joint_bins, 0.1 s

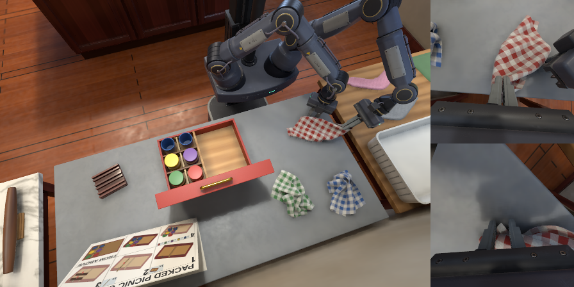R joints -68 64 -30 79 7 58 89, 402 159 813, 10 -10 -99, 71 71 0, 21. L joints 2 33 -14 81 21 70 69, 520 224 890, 0 -54 -84, -100 -1 0, 2. Torso joints 409. Base. Camera 759 -420 1730, -37 10 -93, 29 96 -2

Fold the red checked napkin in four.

128 128 128 127 128 129 128 36 128 128 128 128 128 128 128 1 128 128 128 128
